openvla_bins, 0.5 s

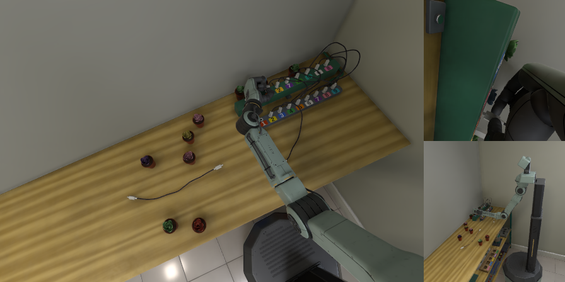R 244 -234 887, 82 -39 42, -55 -75 37, 0, tips 21 42 129, 24 66 133, 8 54 75, -13 52 67. Base. Camera 840, -11 -37 -92

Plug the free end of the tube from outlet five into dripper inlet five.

130 135 139 129 128 128 0 128 128 128 128 128 128 128 128 128 128 128 128 128 128 128
